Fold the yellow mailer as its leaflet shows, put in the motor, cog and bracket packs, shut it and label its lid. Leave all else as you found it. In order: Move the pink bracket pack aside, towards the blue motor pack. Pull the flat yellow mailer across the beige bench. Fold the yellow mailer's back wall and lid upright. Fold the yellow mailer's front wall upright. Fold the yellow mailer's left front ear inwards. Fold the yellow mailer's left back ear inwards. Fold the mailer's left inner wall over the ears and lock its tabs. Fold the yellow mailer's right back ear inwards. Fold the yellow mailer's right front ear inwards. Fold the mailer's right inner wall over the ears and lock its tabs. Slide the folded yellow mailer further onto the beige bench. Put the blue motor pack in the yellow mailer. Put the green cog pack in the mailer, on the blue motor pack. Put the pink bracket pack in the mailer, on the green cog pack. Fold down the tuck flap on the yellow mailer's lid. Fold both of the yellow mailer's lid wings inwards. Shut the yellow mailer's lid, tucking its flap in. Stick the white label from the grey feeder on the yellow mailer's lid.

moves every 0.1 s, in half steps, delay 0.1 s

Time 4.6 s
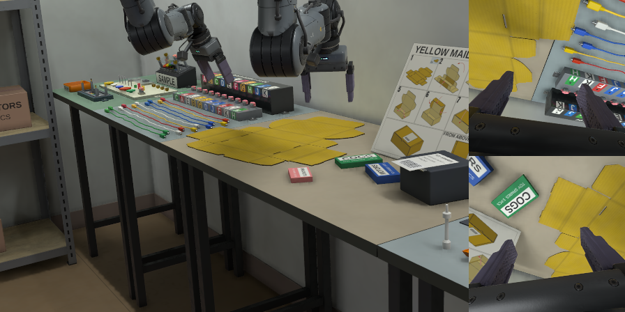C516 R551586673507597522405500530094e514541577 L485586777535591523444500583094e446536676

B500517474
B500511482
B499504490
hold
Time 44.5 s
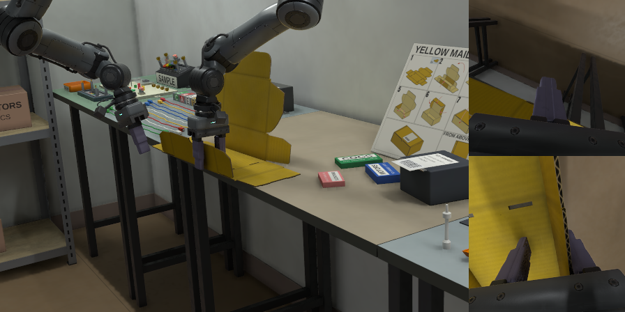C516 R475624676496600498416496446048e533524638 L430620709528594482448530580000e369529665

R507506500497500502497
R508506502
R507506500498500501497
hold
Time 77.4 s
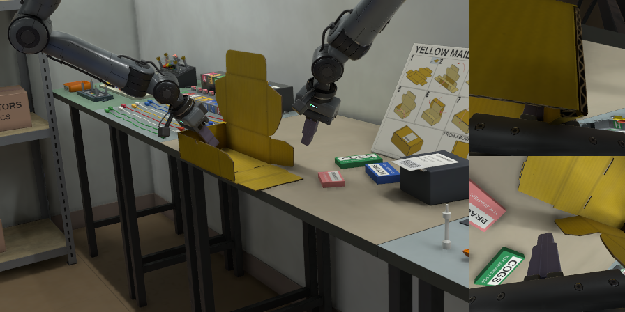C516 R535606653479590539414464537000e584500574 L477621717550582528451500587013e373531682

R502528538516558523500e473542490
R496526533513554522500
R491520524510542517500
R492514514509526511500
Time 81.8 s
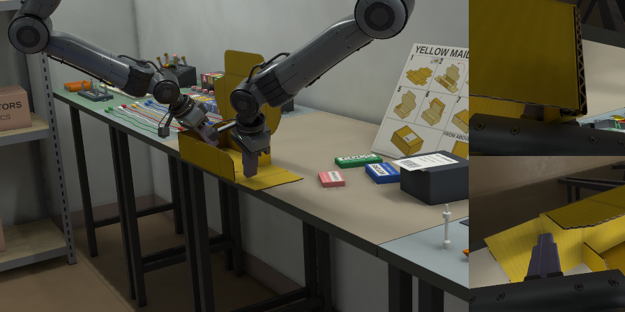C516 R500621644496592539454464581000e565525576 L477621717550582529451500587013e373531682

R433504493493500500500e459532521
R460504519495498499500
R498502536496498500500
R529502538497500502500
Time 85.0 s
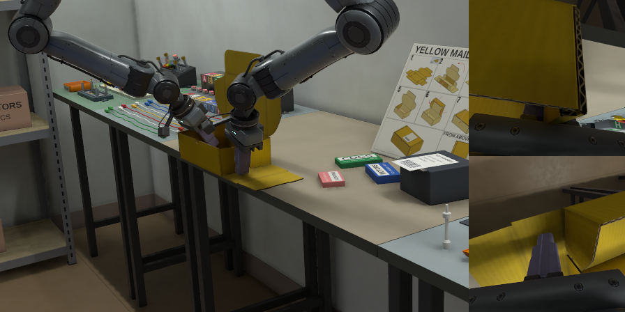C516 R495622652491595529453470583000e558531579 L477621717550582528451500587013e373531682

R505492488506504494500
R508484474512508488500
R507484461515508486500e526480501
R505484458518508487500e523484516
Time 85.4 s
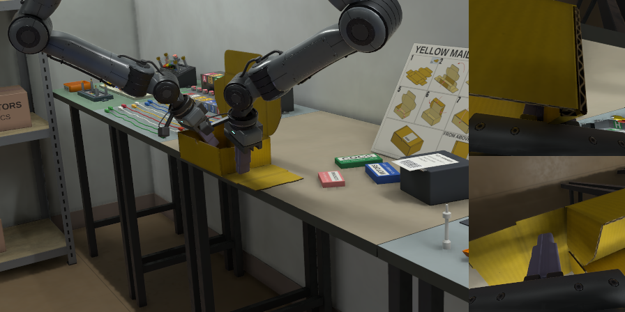C516 R496620650496594534454468583000e560530577 L477621717550582528451500587013e373531682

R506484455517510485500
R503484454517512485500e484514512 L499504498502500496500
R498488453517512485500e459530496
R492492447519510484500e440540480
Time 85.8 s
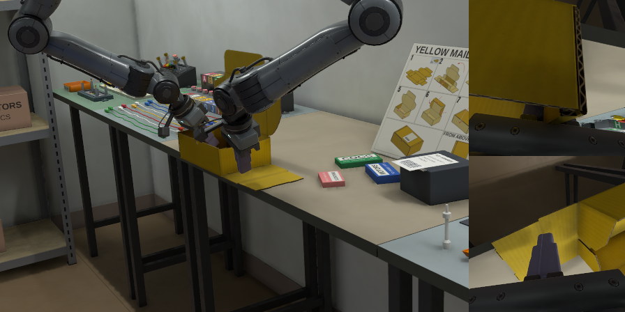C516 R497617640508589545456462581000e561529580 L477621717550582529451500587013e372531682

R490492448519510484500e427542462
R489500446519512482540e417540442
R483514443523514480540e398534416
R480528442525514479540e384522396
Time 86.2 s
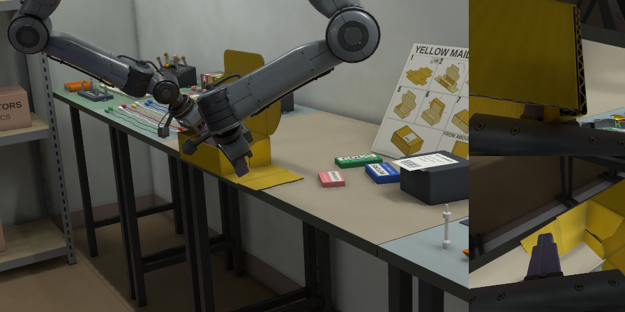C516 R495616628522580556457456579000e547537572 L477621717550582529451500587013e372531682

R491554457523514480540e382512416
R507574475522514482540e388512454
R522572499517510485534e413510481
R534556510511506491500e443506494
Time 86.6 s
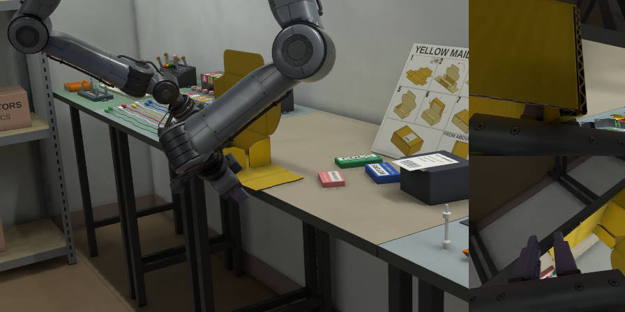C516 R493624620537567565458450576023e523541556 L477621717550581529451500587013e372531682

R539528515e483498494
R536500514e513492483
R528474509496500500500e529484467
R517452506495498503500e538480462
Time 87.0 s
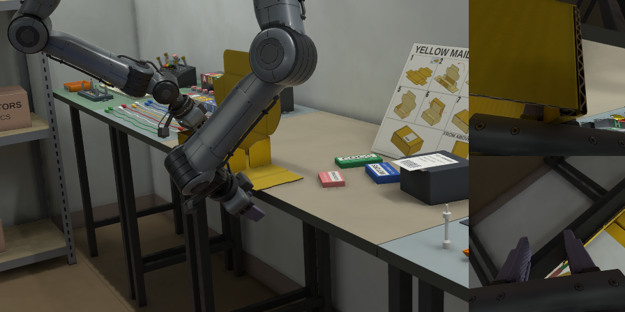C516 R501633622543559568458447574050e517540553 L477621717550581529451500587013e372531682

R507440505494496506500 L501506497
R505436509494494506500
R500438516492494507500
R494440522492494507500
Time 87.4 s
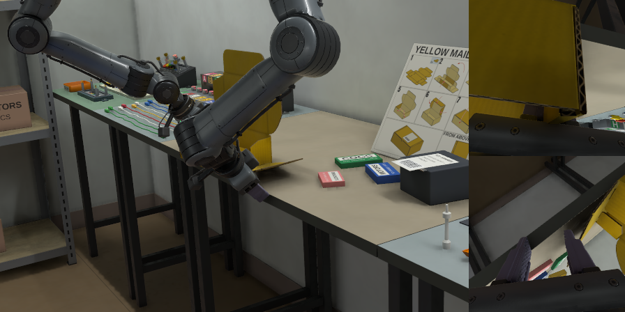C516 R503621624539564566458449575050e526535545 L477621718550582529449500586013e373531682

R489444529496492509500
R486448536498492513500e534490503
R486454543498492517500e536494509
R483460550498492517500e531496514
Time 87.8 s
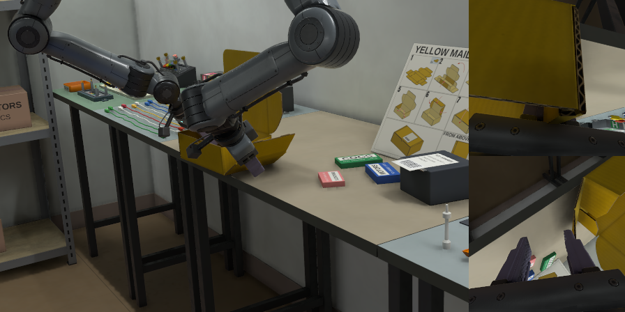C516 R501609630530570565457449575050e534532544 L477621718550582529449500586013e373531682

R484466551496492514500
R487470556493492511500
R492476562487494505500
R498480564481494499500
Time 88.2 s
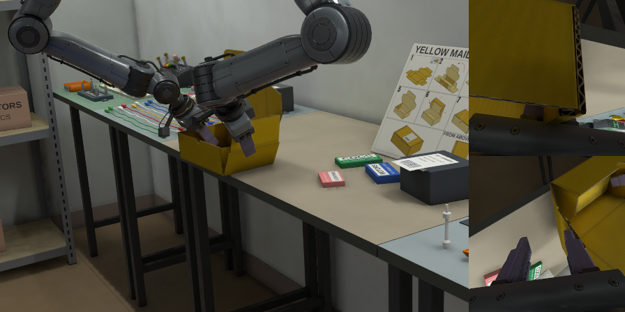C516 R497601642518575564458447574050e539532548 L477621718550582529450500586013e373531682

R498488564474496492500
R504494562469500483500e436552597
R500502556468500481500e416550602
R498506548471500482500e352536560
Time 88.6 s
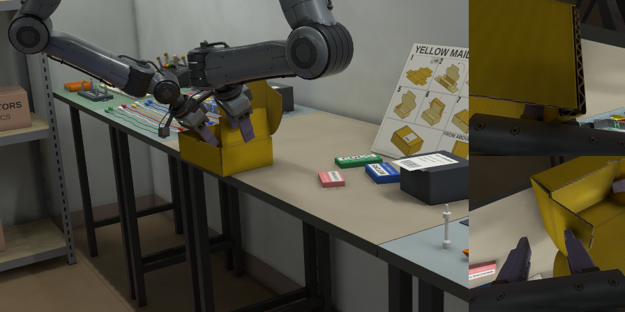C516 R497598654520583552454461580050e531541563 L477621717550582529450499587013e373531682

R501514537473502481500e288514521
R503530521474504478500e314496530
R509542516477504476500e384488547
R513542514487502478500e433490536
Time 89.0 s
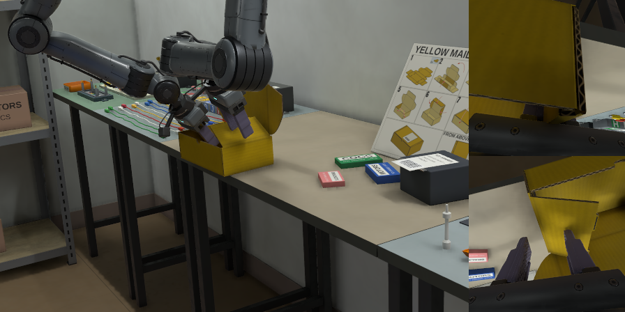C516 R497599664531589533451485586050e495545573 L477621718550582530449500586013e373532682

R509540511497502483500e459492517
R510538510502502487500e472492507
R513534511503500489500e478492506
R517534509505500488500e492498507
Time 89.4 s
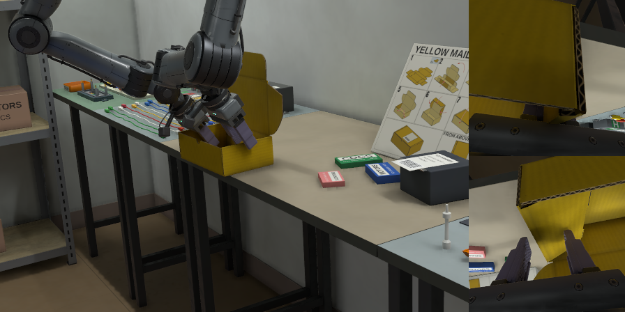C516 R499609668545585526451499587050e484543579 L477621718550582529449500586013e373532682

R519534505505500488500
R521528500504502491500
R521522497503504494500
R517514493502502496500
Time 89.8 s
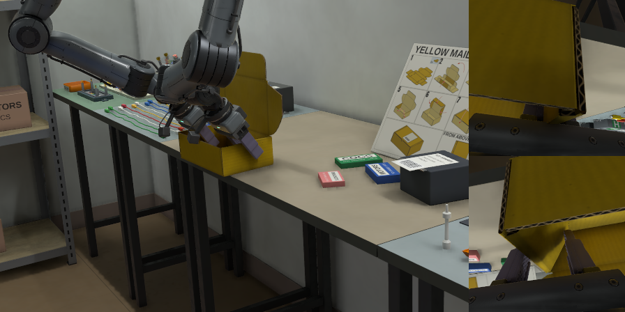C516 R503616670552580529451500587050e484543580 L477621718550582529450500587013e373531682

R511506491501502497460
R507502492499502498460
R502500496500502500460
hold
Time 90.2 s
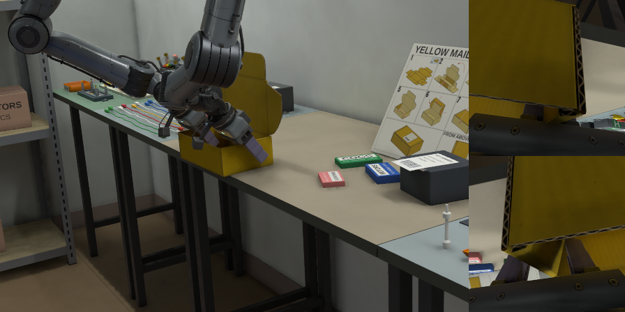C516 R506618669554579529453500588050e485543580 L477621718550581529450500587013e373531682

hold
R502500496499500498460
R505502493499500498471
hold
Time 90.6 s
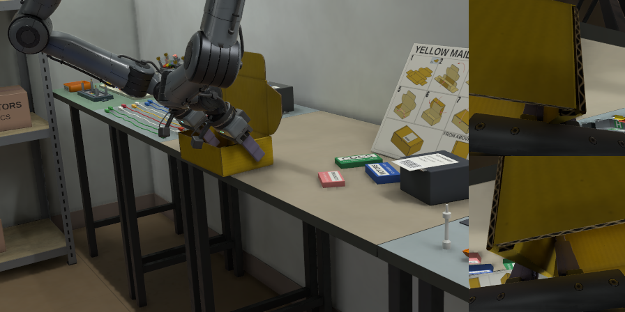C516 R505617670554579530452498588023e485543579 L477621717550582528451500587013e373531682

hold
hold
hold
R500506500500504500508
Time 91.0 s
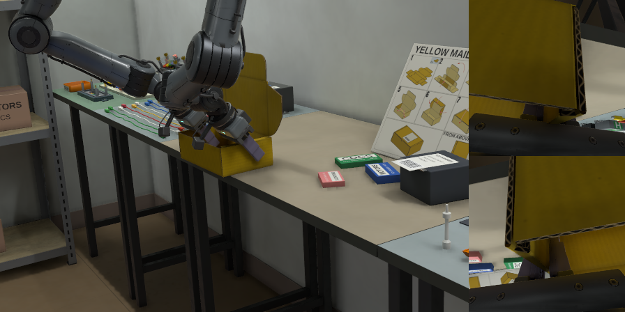C516 R506617669554579530452500587013e485543578 L477621717550582528451500587013e373531682

R500510500
R500516500
R500522500
R500530500500504500500
R500526500499502498508
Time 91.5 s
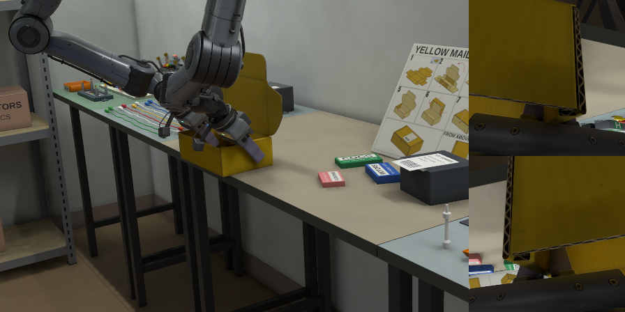C516 R506619669554579530452499588015e485543579 L477621717550582528451500587013e373531682

R500522500
R502522499
R503522501
R503522501501502495500
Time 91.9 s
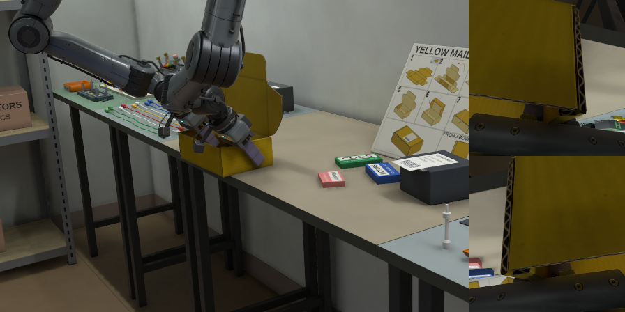C516 R506620669552580529452500588015e485543580 L477621717549582528450500587013e373531682

R503524501
hold
hold
R504522500502502492508
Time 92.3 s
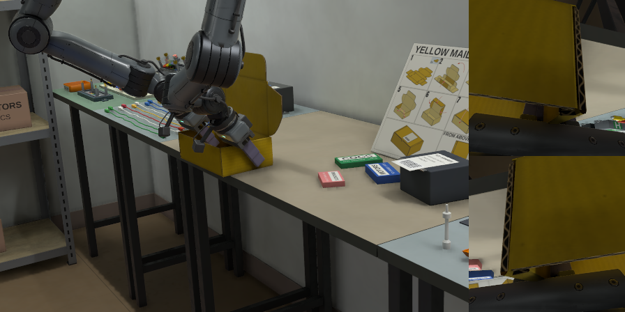C516 R505621669551581528452499588014e485543580 L477621717549582528450500587013e373531682

hold
R505522501
hold
R505522501
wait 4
R505518501504502491516
R505512501
R505504501
R504492500
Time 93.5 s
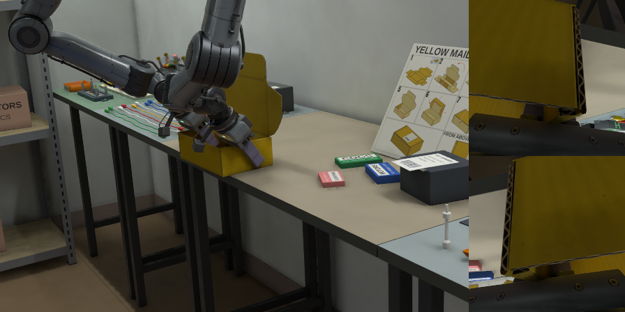C516 R505621669550582528452499588014e485543579 L477621717549582529450500587013e373531682

R498476497
R487460494
R470444485e458484480 L498502501
R463432475501500497540e440474468 L501498502
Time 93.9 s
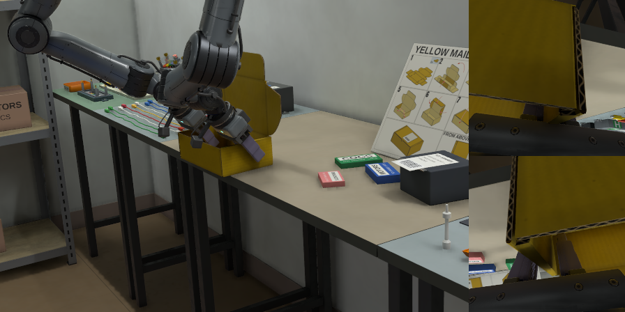C516 R504616668553579529453500588030e483543578 L477621717550582529450500587013e372531682

R481436467501500497540e445472458 L508492502502498499500
R515450461499500498535e457472451 L522488506500494500500
R554468457e470472448 L546490512499488498500
R581484455e493482448 L565494520500482500500
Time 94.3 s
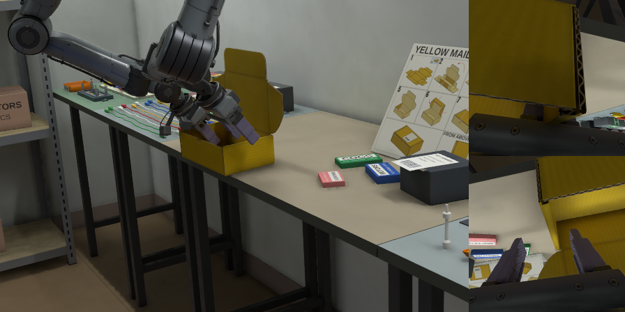C516 R500603662554579529453500588066e472537569 L478620718550581530450499586013e374532682

R595494456 L578496522500478500500
R598498457502500499500 L584498525500474500500
R597498460 L585500527500474500500
R596500463500500500500 L581500524499476498500
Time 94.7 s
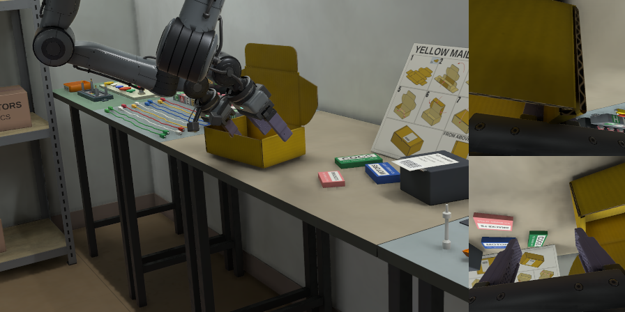C516 R518600652554579529453500588079e476536558 L492618722545581537437499578013e390541678

R598502466497494502500 L568502521499480498500
R596504467491484505500 L551506516500484500517
R591506470486472508500 L530508508
R584506474481464511500e605488446 L513508502500496500500
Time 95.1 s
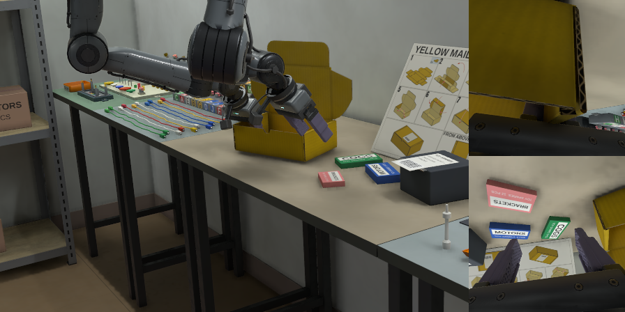C516 R540600644552580529449501586079e490537548 L509619727538581544425500566013e409546678

R569506479478460513500e585486460 L501506502
R558506485478462510500e523496491
R549508485481464511500e462516534
R546512487478460513500e432536581 L495498499
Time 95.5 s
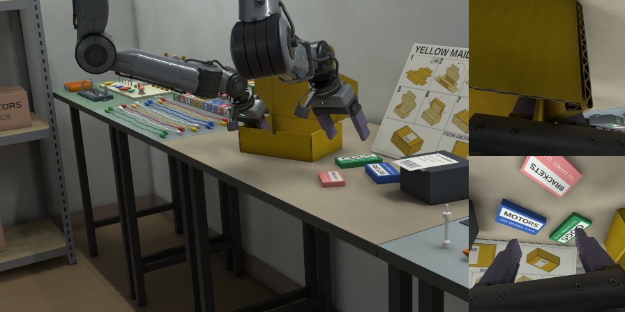C516 R559601638536589528426509566079e506535541 L512620728537581545423500564030e411546678

R549514485474454515500e441546625 L493488492
R548514486472448516500e478544645 L487474486
R540518489471444517500e516536639 L477452476500504500500
R533518493469444518500e541524618 L466434469500510500493
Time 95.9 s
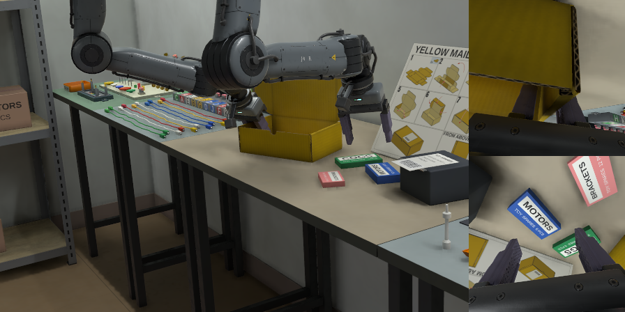C516 R570604635517597520407510535079e495543565 L510617726537581545423500564030e409546677

R521514497472450516500e549512585 L454424476500524500500
R513510499478462510500e544504548 L452424489500536500500
R506508499487478505500e528502521 L457436502500544500500
R503504498493490504500e512500509 L467446510500548500500e437470527
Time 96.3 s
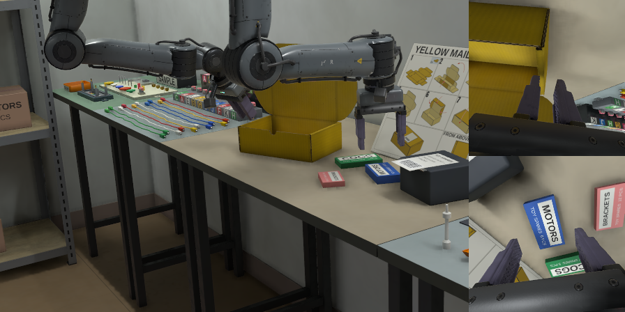C516 R575607634502600505400502500079e504547584 L503603721543581540432500573023e391541678

R503500501497496502500 L472450516501550502500e453466562
L478454522501554502500e467460602
R501500502 L483456526498556501500e485456617
L490456531498560504500e509458615
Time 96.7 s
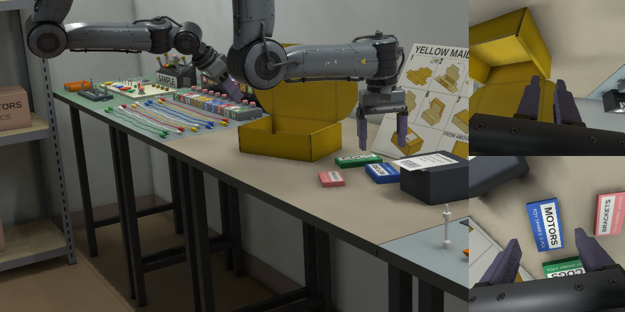C516 R576607633500600500400500493079e506547586 L495589724555581520468498595023e380534691

L502458538498566504500
L515464549498568504500
L526468557498570504500
L539474558498566504500
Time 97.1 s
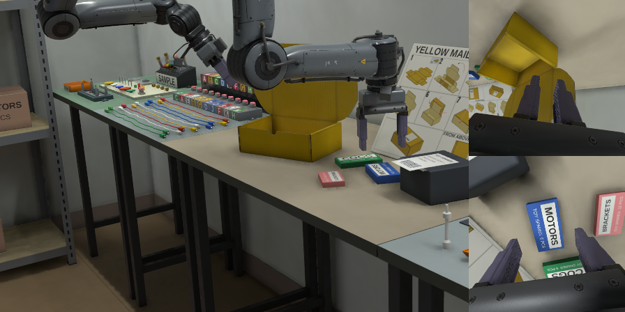C516 R575608633500600500400500493079e506547586 L495580732556582492516498599023e386525715

L547478556498562501500
L541484543498548501500
L530490531499530503500e571462547
L514498515501516502500e535472528
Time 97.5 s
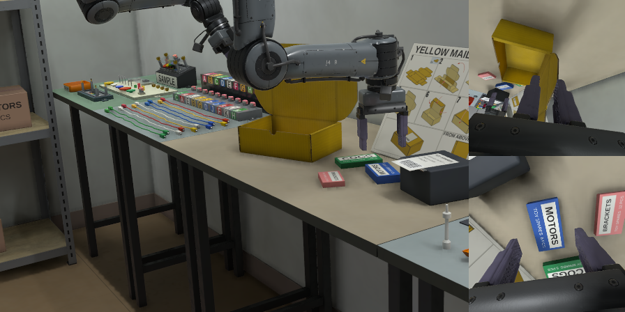C516 R576607634500600500400500493079e506547586 L504575744546583468558500582023e409519732

hold
hold
hold
R500510500500500500497 L501500502
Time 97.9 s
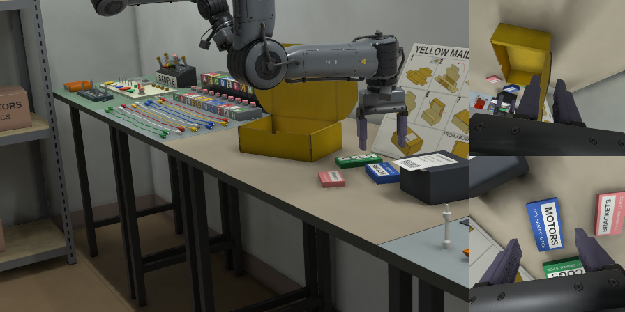C516 R576608633500600500400500493079e506547586 L506575746543583465564500577023e413515736

R499524498500502500500
R500542496500504500500
R500554496500504500500
R500554496
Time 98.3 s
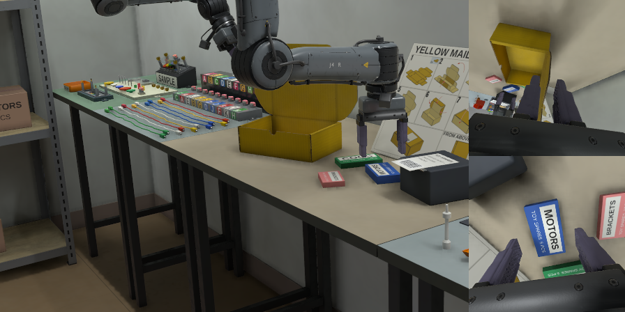C516 R575613633500600500400500494079e509547581 L506575746543583465564500577023e413515736

R499546498500502500497
R499532498
R500518500502500499497
hold
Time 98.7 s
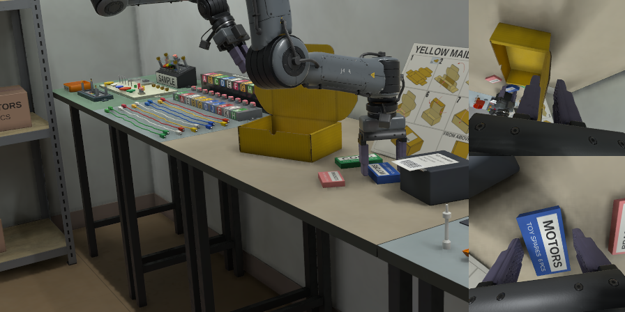C516 R575623633500600499400500496073e515546575 L506575746543583465563500577023e413515736

hold
hold
R500500500500500500497
hold
